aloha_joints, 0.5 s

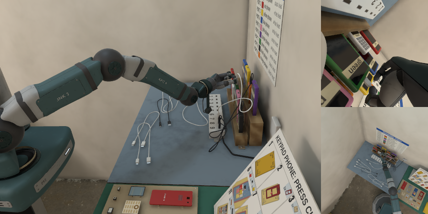R joints -42 68 63 -49 -96, 715 548 188, 98 8 16, -8 100 -1, 7, tips 17 31 107, 18 63 108, 6 42 73. Torso joints 623. Base. Camera 601 -485 606, -19 87 -46, 98 16 -11
[-0.737, 1.191, 1.101, -0.849, -1.673, 0.07, 0.017, 0.031, 0.107, 0.018, 0.063, 0.108, 0.006, 0.042, 0.073, 0.623, 0.000, 0.000, 0.000]

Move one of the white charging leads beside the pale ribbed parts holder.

[-0.756, 1.119, 1.229, -0.904, -1.674, 0.10, 0.018, 0.030, 0.107, 0.018, 0.064, 0.107, 0.006, 0.043, 0.074, 0.624, 0.000, 0.000, 0.000]
